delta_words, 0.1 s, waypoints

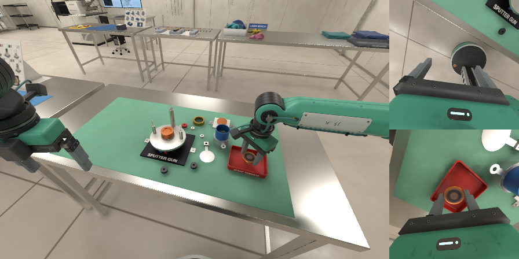R 201 446 341, 0 100 -1, -50 1 86, 50. L -307 295 200, 0 100 0, 100 0 3, 110. Camera 502, 0 68 74, 100 0 0

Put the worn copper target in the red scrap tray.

R right 3 down 19 away 10 tipaway 0 close 10 L right 0
